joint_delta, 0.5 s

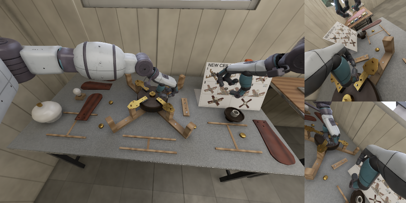R joints 127 73 -96 124 79 -55 23, 645 -264 274, 1 1 -100, 85 52 1, 22, tips 24 28 133, 25 87 135, 9 54 92. L joints 117 43 -102 109 88 -38 -6, 683 -1 147, 3 -7 -100, -34 94 -7, 0, tips 24 -43 133, 27 -70 135, 9 -54 88. Torso joints 425. Base. Camera 217 13 615, 66 11 -75, 16 -99 0

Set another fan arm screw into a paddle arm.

R501500501501500498501499t500500500i500500500m500500500 L502541482530466511537501t500499500i500502499m500500501 B500500500
